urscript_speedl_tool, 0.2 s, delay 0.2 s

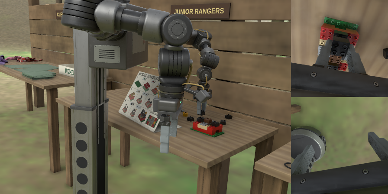R 73 289 730, 0 100 0, -26 0 -96, 110. L 323 438 1542, 0 100 0, 73 0 68, 31. Base. Camera 541, 1 23 97, 100 -3 0

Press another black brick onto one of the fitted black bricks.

speedl(in_tool([0.000, 0.000, 0.000, 0.00, 0.00, 0.00]), a=5) # right
rq_move(0) # right
speedl(in_tool([-0.004, -0.002, 0.052, 0.00, 0.00, 0.00]), a=5) # left
rq_move(253) # left
set_base([0.000, 0.000, 0.00])
